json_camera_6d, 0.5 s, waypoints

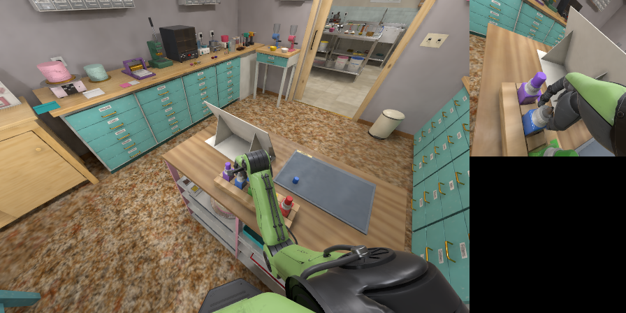R 28 80 687, 0 69 72, -21 -70 68, 5, tips 0 32 124, 31 60 126, 7 45 69, -11 41 62. Base. Head -17 46. Camera 666, 0 -70 -72
{"arm": {"position": [0.028, 0.080, 0.687], "rotation": [-0.977, 0.151, -0.151, -0.213, -0.704, 0.677], "gripper": 0.005, "thumb": [0.000, 0.032, 0.124], "index": [0.031, 0.060, 0.126], "middle": [0.007, 0.045, 0.069], "ring": [-0.011, 0.041, 0.062]}, "base": [0.000, 0.000, 0.000], "head": [-0.301, 0.801]}

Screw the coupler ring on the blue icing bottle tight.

{"arm": {"position": [0.028, 0.080, 0.686], "rotation": [-0.977, 0.152, -0.149, -0.212, -0.704, 0.677], "gripper": 0.000, "thumb": [0.016, 0.038, 0.122], "index": [0.020, 0.052, 0.122], "middle": [0.007, 0.045, 0.068], "ring": [-0.011, 0.041, 0.062]}, "base": [0.000, 0.000, 0.000], "head": [-0.301, 0.800]}
